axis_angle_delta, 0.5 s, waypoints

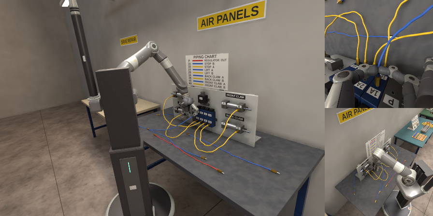R 158 -546 143, -36 -23 -91, 77 47 -42, 0, tips 0 -12 158, 30 120 161, 0 8 159, -30 118 163. Base. Camera -1201 -196 701, 95 -7 -31, -10 -99 -10

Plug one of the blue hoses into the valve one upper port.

position: 0.3 -0.6 0.1; thumb: 0.0 1.6 -1.2; index: 0.0 -1.5 1.0; middle: 0.0 -2.5 -1.9; ring: 0.0 -1.0 0.7
base: 0.0 0.0 0.0
